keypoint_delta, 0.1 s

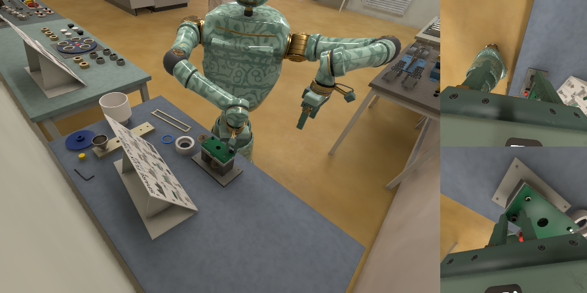R 94 655 601, 0 100 0, -100 0 -6, 24. L 343 464 590, 0 100 0, -70 0 -71, 81. Base. Camera 792, 5 73 69, 100 -7 0

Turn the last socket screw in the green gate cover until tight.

R500500499494499521507499480 L500500500
